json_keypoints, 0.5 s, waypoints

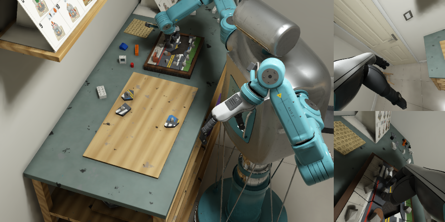R 133 -665 54, 1 2 -100, -80 -61 -2, 8, tips 16 29 124, 16 61 125, 7 44 72. L 388 310 532, 0 0 -100, -100 0 0, 96, tips 15 12 123, 21 -106 124, 4 -106 125. Base. Camera 865 1055 1509, -27 -64 -72, -93 37 2
{"right": {"points": [131.8, -667.5, 173.8, 144.5, -656.5, 54.1, 122.2, -673.5, 53.5], "thumb": [15.6, 29.4, 123.7], "index": [15.9, 61.4, 125.0], "middle": [6.5, 43.6, 72.2]}, "left": {"points": [388.1, 310.2, 652.4, 329.6, 310.3, 532.6, 445.6, 310.2, 532.2], "thumb": [15.2, 12.0, 123.1], "index": [21.2, -105.7, 124.2], "middle": [4.1, -106.2, 125.3]}, "base": [0.0, 0.0, 0.000]}

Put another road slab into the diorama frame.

{"right": {"points": [185.7, -635.3, 224.7, 195.1, -619.5, 105.0, 176.9, -646.6, 104.5], "thumb": [15.7, 27.2, 123.8], "index": [14.8, 66.3, 125.0], "middle": [6.5, 43.6, 74.2]}, "left": {"points": [386.9, 310.8, 652.4, 329.0, 310.9, 532.3, 445.0, 311.0, 532.4]}, "base": [-0.4, -0.5, 0.000]}
